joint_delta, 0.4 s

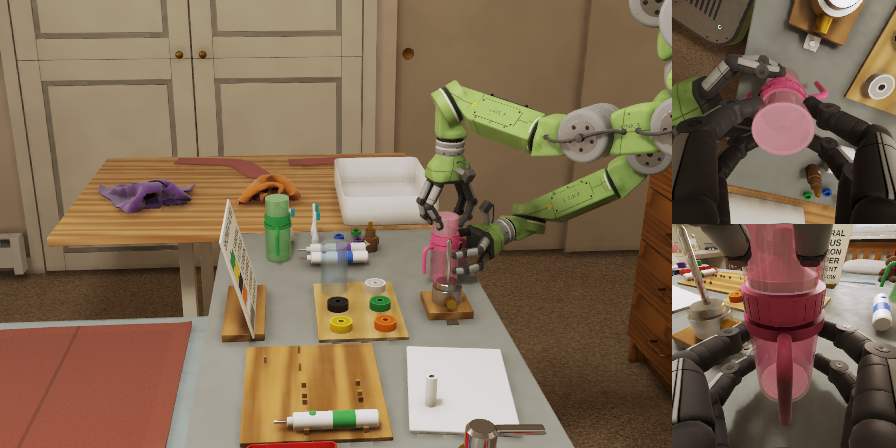R joints 11 -28 35 51 120 -65 -16, 472 -67 853, 71 69 -15, 69 -72 1, 53, tips 19 -34 146, 18 35 146, -18 34 146, -18 -34 146. L joints -33 -1 64 35 41 -121 -73, 478 -63 940, 1 -1 -100, 84 54 0, 34, tips 19 24 145, 18 -26 145, -18 -26 145, -18 25 145. Torso joints 806. Base. Camera 407 1533 1517, 18 -92 -35, -98 -19 0

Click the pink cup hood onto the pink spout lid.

R500500502500496502503484t500526492i499462487m499462486r499539484 L500508474499484527485485t499465481i500550469m502550469r502451469 B500500500
